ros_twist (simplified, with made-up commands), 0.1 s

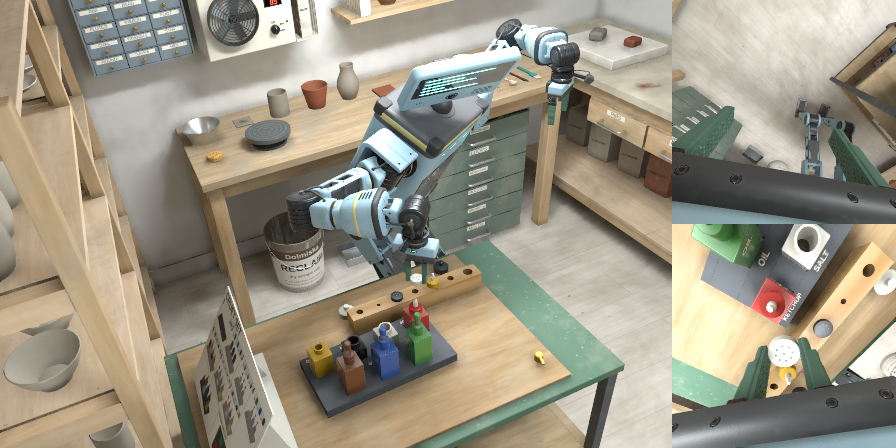R 327 -510 185, -1 1 -100, -96 -27 1, 33. L 368 364 278, 0 0 -100, 0 -100 0, 110. Base. Camera 966 -1540 1238, -54 62 -58, 80 60 -10

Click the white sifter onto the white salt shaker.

right_twist: {linear: {x: -0.054, y: -0.235, z: -0.063}, angular: {x: 0.00, y: 0.00, z: 0.00}}
right_gripper: {position: 0.000}
left_twist: {linear: {x: 0.000, y: 0.000, z: 0.000}, angular: {x: 0.00, y: 0.00, z: 0.00}}
left_gripper: {position: 0.110}
cmd_vel: {linear: {x: 0.000, y: 0.000}, angular: {z: 0.00}}
